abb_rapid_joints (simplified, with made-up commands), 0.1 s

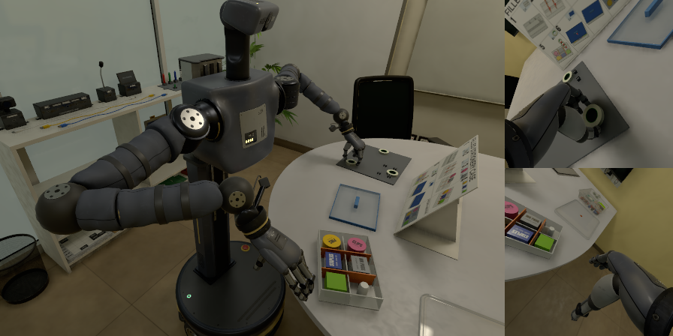R joints 48 81 -51 133 61 -63 41, 440 -281 175, 0 0 -100, 97 26 0, 96, tips 15 -12 123, 21 106 124, 4 106 125, -13 107 122, -28 104 102. L joints 89 123 -123 103 112 -25 -45, 248 589 22, 0 0 -100, -100 5 0, 29, tips 15 -15 125, 15 -76 126, 6 -44 74, -10 -40 66, -21 -39 59. Torso joints 645. Base. Camera 653 -647 705, -55 66 -52, 76 65 2
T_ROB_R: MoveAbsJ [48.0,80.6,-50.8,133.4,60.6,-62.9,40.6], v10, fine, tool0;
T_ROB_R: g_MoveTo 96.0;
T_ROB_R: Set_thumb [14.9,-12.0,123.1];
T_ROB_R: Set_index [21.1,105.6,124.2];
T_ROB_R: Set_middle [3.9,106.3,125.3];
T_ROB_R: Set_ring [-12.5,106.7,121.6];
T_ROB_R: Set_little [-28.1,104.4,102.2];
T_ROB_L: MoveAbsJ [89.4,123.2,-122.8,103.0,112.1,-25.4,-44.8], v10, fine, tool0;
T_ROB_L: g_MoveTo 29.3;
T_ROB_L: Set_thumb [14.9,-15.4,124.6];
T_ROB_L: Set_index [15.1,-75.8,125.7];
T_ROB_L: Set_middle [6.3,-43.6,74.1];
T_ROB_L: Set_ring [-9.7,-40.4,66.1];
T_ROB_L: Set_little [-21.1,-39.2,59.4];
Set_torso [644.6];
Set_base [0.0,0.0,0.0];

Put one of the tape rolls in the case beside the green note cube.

T_ROB_L: g_MoveTo 12.9;
T_ROB_L: Set_thumb [15.9,-26.4,122.6];
T_ROB_L: Set_index [16.1,-64.8,123.7];
T_ROB_L: Set_middle [6.3,-43.6,71.1];
T_ROB_L: Set_ring [-9.7,-40.4,63.1];
T_ROB_L: Set_little [-21.1,-39.2,56.4];
Set_base [-0.1,0.0,0.0];
